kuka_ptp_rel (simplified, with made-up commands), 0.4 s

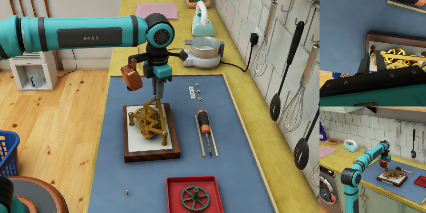R joints -12 4 90 0 86 168, 682 135 103, 0 0 -100, 42 -91 0, 18. Camera 654 -714 694, 3 79 -61, 100 -4 1

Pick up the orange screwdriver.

PTP_REL {A1 0.20, A2 0.46, A3 -1.99, A4 -0.10, A5 1.60, A6 -1.90}
